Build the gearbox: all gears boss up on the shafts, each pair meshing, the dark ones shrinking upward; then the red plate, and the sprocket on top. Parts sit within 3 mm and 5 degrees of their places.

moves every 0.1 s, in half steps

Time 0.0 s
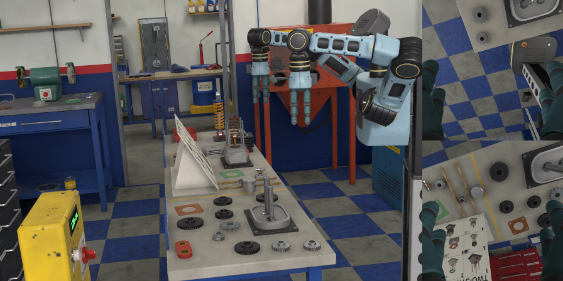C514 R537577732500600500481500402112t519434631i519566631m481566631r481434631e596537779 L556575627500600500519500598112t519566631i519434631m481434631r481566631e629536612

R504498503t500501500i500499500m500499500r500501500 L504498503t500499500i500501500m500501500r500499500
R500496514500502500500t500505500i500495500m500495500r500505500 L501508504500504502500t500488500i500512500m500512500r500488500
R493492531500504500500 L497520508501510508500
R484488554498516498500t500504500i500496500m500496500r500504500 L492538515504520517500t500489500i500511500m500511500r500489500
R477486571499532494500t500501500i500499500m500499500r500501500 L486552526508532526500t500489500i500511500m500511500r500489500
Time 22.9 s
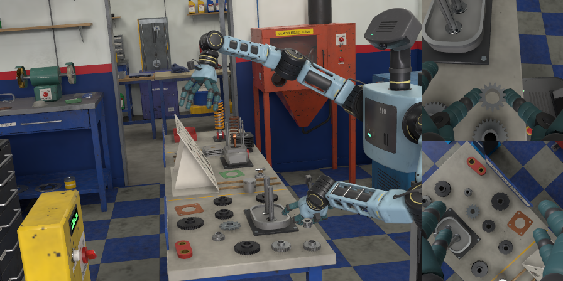C514 R479571677474591467421500561100t519442631i519558631m481558631r481442631e563546717 L558657631491564576599500512112t519585620i519433626m481480630r481520630e613613531

Lt500510494i500493498
Li500493498
hold
hold
L504500501494500501500
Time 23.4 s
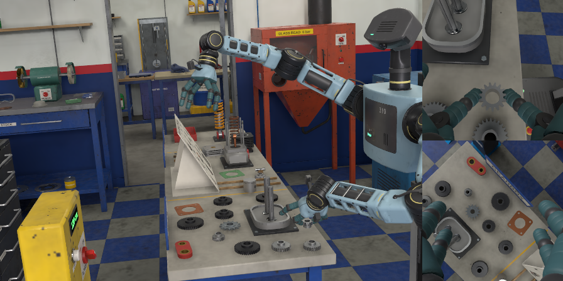C514 R479571677474591467421500561100t519442631i519558631m481558631r481442631e563546717 L558657631491564576599500512112t519592615i519426624m481480630r481520630e613613531

L504500503488500500500
L501502504480500499500
L501504506472500496500
L501506508464500495500
L500508510458500494500
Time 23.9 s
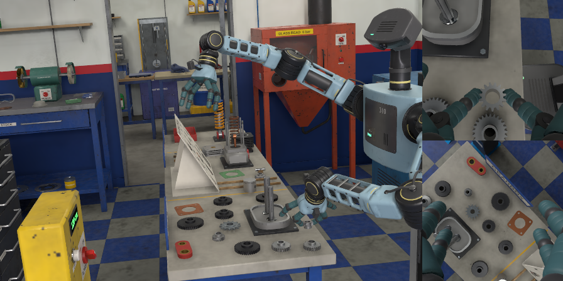C514 R479571677474591467421500561100t519442631i519558631m481558631r481442631e563546717 L558658631493576564599500512112t519592615i519425624m481480630r481520630e608612533

L500508510454500495500
L501510508452500495500
L501510508452500495500
L501510508452498495500
L501512508450500495500
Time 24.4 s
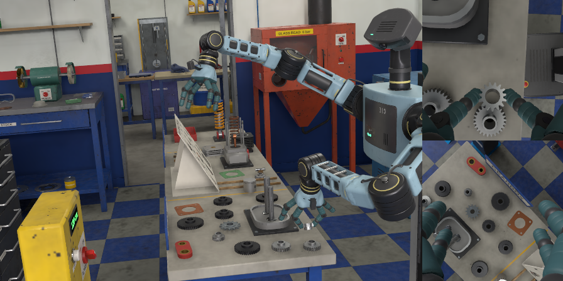C514 R479571677474591467421500561100t519442631i519558631m481558631r481442631e563546717 L558660633496592539599499512112t519592615i519425624m481480630r481520630e595610543

L501512508450500497500
L499512508450500497500
L501512506450500495500
L501514506450500495500
L501516506450500495500
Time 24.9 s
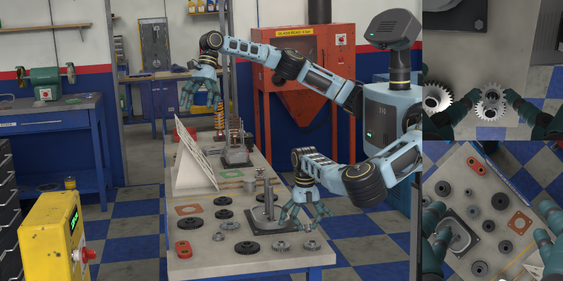C514 R479571677474591467421500561100t519442631i519558631m481558631r481442631e563546717 L558664633500600506599500512112t519592615i519425624m481480630r481520630e583607558

L501516506452500495500
L501516504452500495500
L501516504452500495500
L501518504452500495500e478482596
L502518502452500495500e482476594
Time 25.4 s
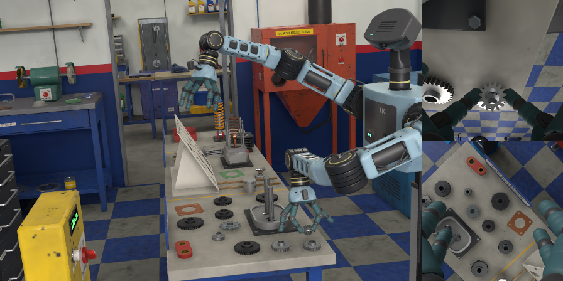C514 R479571677474591467421500561100t519442631i519558631m481558631r481442631e563546717 L558668634505595469599499512112t519592615i519425624m481480630r481520630e577605576

L502518502454500497500e486470595
L502514500460500498500e491474588
L502514500466500497500e499482577
L502518498478500499500e504498551
L502524498
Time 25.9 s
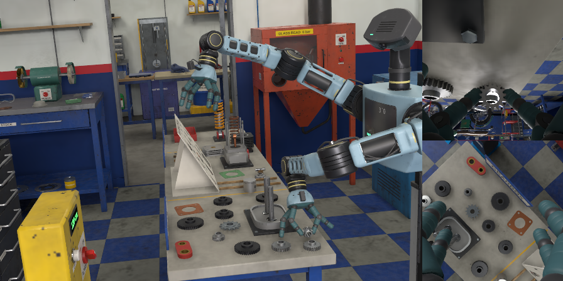C514 R479571678474591467421500561100t519442631i519558631m481558631r481442631e563546717 L558671634507585447599500512112t519592615i519425624m481480630r481520630e575601593

L502520498
hold
Li500497500
Li500500501
Li500501502
